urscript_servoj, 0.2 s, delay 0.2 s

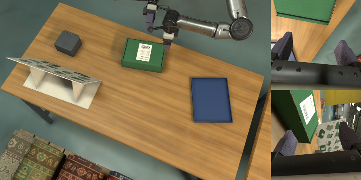R joints 34 21 -117 117 -52 -97 8, 271 -4 144, 93 25 -26, 25 7 97, 94. L joints 57 42 -90 125 57 -86 10, 348 142 183, 0 0 -100, -97 -26 0, 94. Torso joints 499. Base. Camera 1174 362 1449, -35 -18 -92, -44 90 -1
servoj([0.5997, 0.3719, -2.0362, 2.0487, -0.9107, -1.6938, 0.1449]) # right
rq_move(0) # right
servoj([0.9941, 0.7328, -1.5743, 2.1903, 0.9909, -1.5089, 0.1715]) # left
rq_move(0) # left
set_torso([0.499])
set_base([0.000, 0.000, 0.0000])

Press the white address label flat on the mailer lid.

halt
